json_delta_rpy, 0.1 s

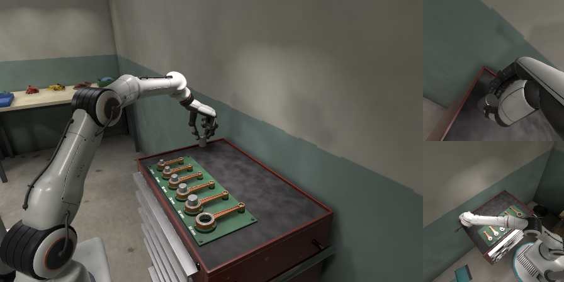R 702 436 77, -1 0 -100, 100 0 -1, 26, tips 21 42 176, 34 90 178, 9 90 177, -14 58 81, -31 59 73. Base. Camera 192 -581 562, 44 80 -41, 87 -49 -1

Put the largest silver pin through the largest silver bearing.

{"arm": {"position": {"x": -5.5, "y": -12.5, "z": 16.7}, "grip": 0.08, "thumb": {"thumb_x": 1.0, "thumb_y": 4.0, "thumb_z": -2.0}, "index": {"index_x": -0.1, "index_y": -2.0, "index_z": -1.0}, "middle": {"middle_x": 0.0, "middle_y": -2.0, "middle_z": -1.0}}}
